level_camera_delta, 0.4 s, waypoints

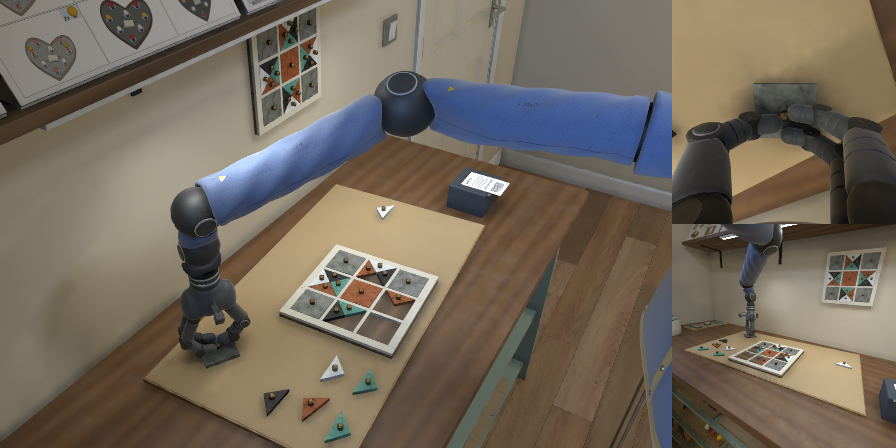R -259 983 928, 1 100 0, -92 1 -40, 1, tips 0 -14 158, 15 14 160, -15 7 158. Base. Camera 1004, 0 58 81, 100 1 0

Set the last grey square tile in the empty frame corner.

R500491500500500500499t500507496i500492497m500498499 B500500500
